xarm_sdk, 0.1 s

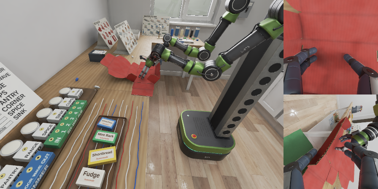R 561 -143 57, 32 84 -43, 16 40 90, 70, tips 0 -45 145, 12 43 147, -12 43 147. L 688 15 24, 46 6 -88, -3 -100 -9, 68, tips 0 42 146, 12 -43 147, -12 -43 147. Base. Camera 637 887 506, 4 -79 -62, -100 -8 4
right.set_servo_cartesian([560.7, -142.9, 56.7, 115.5, -0.4, 158.9])
right.set_gripper_position(475)
right.move_thumb(0.0, -44.7, 145.5)
right.move_index(11.5, 42.9, 146.6)
right.move_middle(-11.5, 42.9, 146.6)
left.set_servo_cartesian([687.7, 14.9, 23.9, -174.2, -27.2, -4.6])
left.set_gripper_position(462)
left.move_thumb(0.0, 42.4, 145.7)
left.move_index(11.5, -43.1, 146.6)
left.move_middle(-11.5, -43.2, 146.6)
base.move(0.0, 0.0, 0.0)

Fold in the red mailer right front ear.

right.set_servo_cartesian([588.5, -130.5, 75.6, 116.0, 5.6, 168.6])
right.set_gripper_position(476)
right.move_thumb(0.0, -45.1, 145.5)
right.move_index(11.5, 42.8, 145.9)
right.move_middle(-11.5, 42.8, 145.9)
left.set_servo_cartesian([686.6, 16.1, 10.3, -171.8, -26.2, -5.5])
left.set_gripper_position(527)
left.move_thumb(0.0, 51.8, 146.6)
left.move_index(11.5, -43.3, 146.3)
left.move_middle(-11.5, -43.3, 146.3)
base.move(0.1, 0.0, 0.0)
